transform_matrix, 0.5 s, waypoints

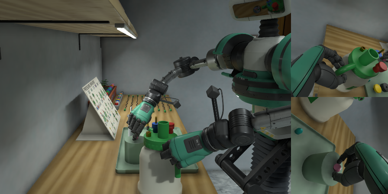R 480 -143 108, 35 -19 -92, 46 89 -1, 12, tips 15 28 124, 15 66 126, 6 43 74, -10 40 66, -22 39 60. L 415 193 180, -6 -82 -57, -98 -5 17, 21, tips 15 -29 124, 24 -65 125, 6 -65 125, -10 -41 66, -22 -40 59. Base. Camera 622 859 474, -17 -96 -20, -98 17 1
right matrix: -0.816 0.460 0.351 0.480 0.418 0.888 -0.193 -0.143 -0.400 -0.011 -0.916 0.108; gripper: 0.012; thumb: 0.015 0.028 0.124; index: 0.015 0.066 0.126; middle: 0.006 0.043 0.074; ring: -0.010 0.040 0.066; little: -0.022 0.039 0.060
left matrix: 0.168 -0.984 -0.061 0.415 -0.573 -0.047 -0.818 0.193 0.802 0.172 -0.572 0.180; gripper: 0.021; thumb: 0.015 -0.029 0.124; index: 0.024 -0.065 0.125; middle: 0.006 -0.065 0.125; ring: -0.010 -0.041 0.066; little: -0.022 -0.040 0.059
base: 0.000 0.000 0.000

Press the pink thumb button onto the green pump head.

right matrix: -0.816 0.460 0.351 0.481 0.418 0.888 -0.193 -0.143 -0.400 -0.011 -0.916 0.108; gripper: 0.000; thumb: 0.015 0.037 0.123; index: 0.016 0.057 0.124; middle: 0.006 0.043 0.071; ring: -0.010 0.040 0.063; little: -0.021 0.039 0.057
left thumb: 0.015 -0.028 0.124; ring: -0.010 -0.041 0.065
